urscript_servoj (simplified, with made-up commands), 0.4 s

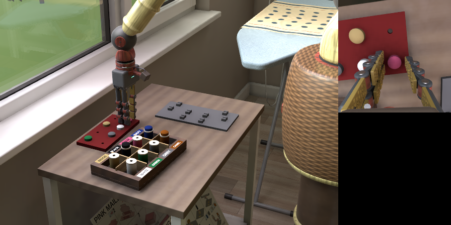R joints -12 51 29 63 0 37 18, 700 145 775, -1 0 -100, -10 -99 0, 37. Torso joints 294. Camera -85 1468 1541, 39 -81 -44, -90 -43 -1
servoj([-0.2125, 0.8869, 0.5135, 1.1011, -0.0030, 0.6403, 0.3153])
rq_move(184)
set_torso([0.294])

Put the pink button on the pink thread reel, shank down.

servoj([-0.2130, 0.8913, 0.5140, 1.0984, -0.0029, 0.6372, 0.3156])
rq_move(226)
